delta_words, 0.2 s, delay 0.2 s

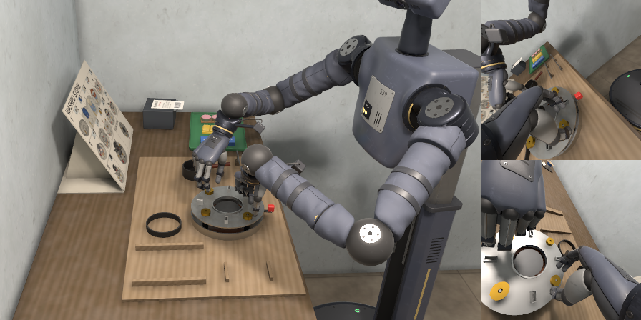R -37 781 1276, 0 100 0, -60 0 -80, 38, tips 15 20 125, 24 73 125, 6 74 125, -9 40 66, -22 39 60. L 80 782 1172, 0 100 1, 4 1 -100, 38, tips 15 -21 125, 24 -73 125, 6 -73 125, -10 -40 66, -21 -39 59. Base. Camera 1732, 3 48 87, 100 -5 0

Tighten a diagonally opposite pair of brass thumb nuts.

R left 2 away 1 tipaway 0 close 1t500500500i500500500m500500500r500500499l500500500 L left 4 up 2 near 2 tipaway 0 open 1t500500500i500500500m500500500r500500500l501500500
